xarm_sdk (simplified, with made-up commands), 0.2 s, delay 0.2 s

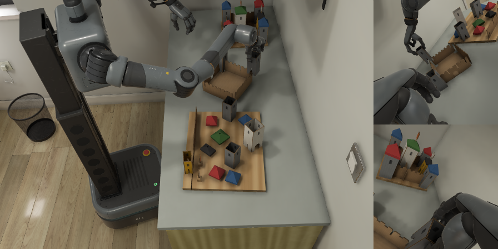R 739 -48 161, 2 1 -100, 79 61 2, 38, tips 17 19 124, 26 74 125, 6 74 124, -14 43 57. L 488 231 192, 1 0 -100, -67 74 0, 45, tips 17 -16 123, 26 -78 124, 6 -78 124, -15 -78 121. Base. Camera 155 -1202 1232, 13 63 -77, 95 -29 -8
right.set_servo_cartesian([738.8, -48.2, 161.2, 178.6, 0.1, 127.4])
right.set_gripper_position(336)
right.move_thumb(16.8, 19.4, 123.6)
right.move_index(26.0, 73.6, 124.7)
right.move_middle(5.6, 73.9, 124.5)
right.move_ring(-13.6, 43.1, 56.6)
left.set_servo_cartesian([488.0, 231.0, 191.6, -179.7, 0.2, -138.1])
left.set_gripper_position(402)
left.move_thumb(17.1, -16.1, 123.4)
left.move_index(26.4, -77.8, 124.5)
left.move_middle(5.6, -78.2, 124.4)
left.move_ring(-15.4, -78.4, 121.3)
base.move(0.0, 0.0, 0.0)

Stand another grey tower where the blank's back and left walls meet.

right.set_servo_cartesian([739.8, -47.5, 126.7, 178.6, 0.1, 127.4])
right.set_gripper_position(203)
right.move_thumb(18.2, 32.1, 121.6)
right.move_index(25.1, 67.5, 123.8)
right.move_middle(5.6, 68.6, 123.3)
right.move_ring(-13.5, 43.2, 56.6)
left.set_servo_cartesian([487.9, 230.7, 191.7, -179.7, 0.2, -138.1])
left.set_gripper_position(403)
left.move_thumb(17.1, -15.8, 123.4)
left.move_index(26.2, -78.0, 124.5)
left.move_ring(-15.6, -79.1, 121.3)
